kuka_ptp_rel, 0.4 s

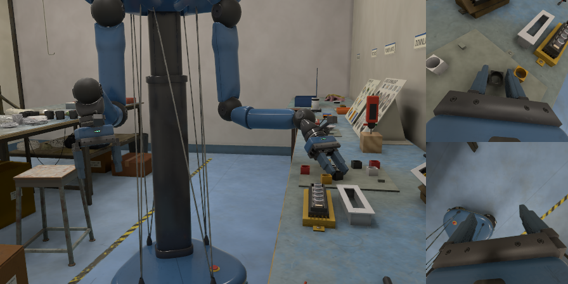R joints 10 0 115 8 -103 147, 463 -254 68, 21 9 -97, 42 -91 1, 94. L joints 36 -4 97 30 -48 141, 522 436 28, 79 11 -61, 14 -99 0, 39. Torso joints 651. Base. Camera 1495 -169 330, -96 22 -19, 23 97 -2

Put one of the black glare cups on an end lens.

L: PTP_REL {A1 -0.11, A2 -0.12, A3 0.44, A4 -0.24, A5 -0.21, A6 0.34}
L: GRIP(23.3)
